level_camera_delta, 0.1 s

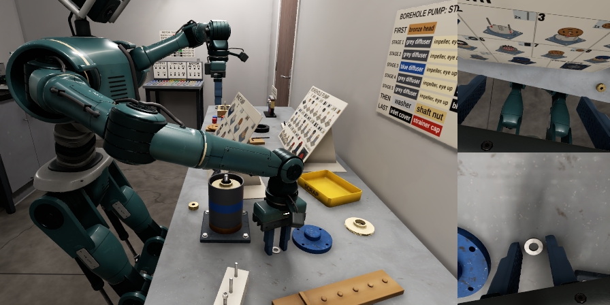R 117 445 524, 0 100 0, -92 0 -40, 30. L -32 176 948, 0 100 0, 1 0 -100, 110. Base. Camera 457, 1 37 93, 100 -1 0

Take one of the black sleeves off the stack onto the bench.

R500499500500500500501 L500500500 B500500500
